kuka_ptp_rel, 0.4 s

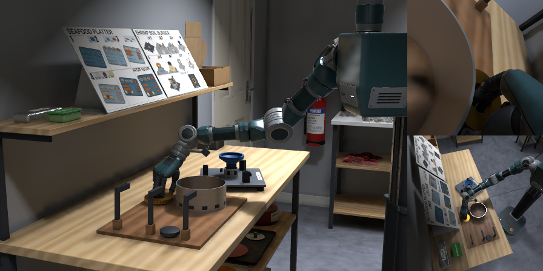R joints 30 32 -12 55 66 -59 -68, 616 -337 848, 11 -7 -99, 69 72 3, 26, tips 15 28 125, 24 68 125, 6 69 125, -10 40 66, -22 39 60. Torso joints 833. Base. Camera 590 1384 1390, -6 -98 -19, -100 6 0

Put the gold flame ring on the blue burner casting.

GRIP(6.2)
SET_thumb({thumb_x 4.1, thumb_y 35.6, thumb_z -17.4})
SET_index({index_x -2.5, index_y -20.3, index_z -6.3})
SET_middle({middle_x -0.7, middle_y -18.0, middle_z -6.9})
SET_ring({ring_x 0.0, ring_y 0.0, ring_z -4.7})
SET_little({little_x 0.7, little_y 0.7, little_z -4.4})
